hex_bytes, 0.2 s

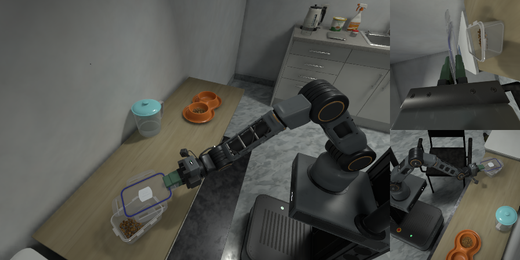R -71 542 352, -90 15 -42, 13 99 7, 7. Camera 675, 2 67 74, 100 -3 0

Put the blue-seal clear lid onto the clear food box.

80B7CC8917CC6AC7C9FFF
